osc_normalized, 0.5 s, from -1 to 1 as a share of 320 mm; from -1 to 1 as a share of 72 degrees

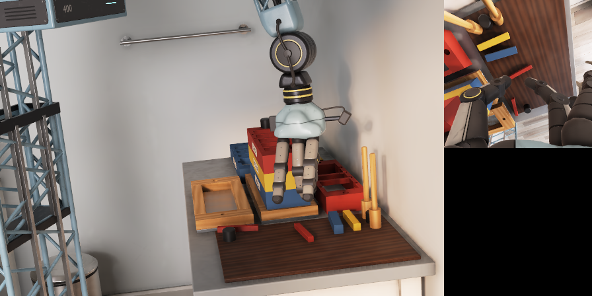R 717 -108 112, 5 -6 -100, 0 -100 6, 26, tips 0 -26 176, 30 125 157, 0 24 178, -30 121 160. Base. Camera 1042 -1423 537, -35 91 -24, 94 33 -9

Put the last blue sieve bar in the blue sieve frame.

[0.044, 0.036, 0.054, -0.014, -0.034, 0.480, 0.65, 0.000, 0.000, 0.000, 0.000, 0.000, 0.000, 0.000, 0.000, 0.000, 0.000, 0.000, 0.000, 0.000, 0.000, 0.000]
